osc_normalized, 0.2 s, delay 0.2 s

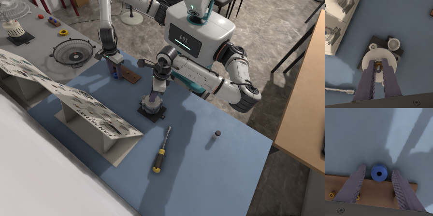R 431 -231 968, 0 0 -100, 12 -99 0, 56. L 438 83 1067, 13 -13 -98, -72 -69 0, 14. Base. Camera 757 398 1715, -41 -32 -85, -70 71 8

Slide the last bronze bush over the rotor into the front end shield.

[0.000, 0.000, 0.000, 0.000, 0.000, 0.000, 0.12, 0.000, 0.002, -0.011, 0.000, 0.000, 0.000, 1.00, 0.000, 0.000, 0.000]
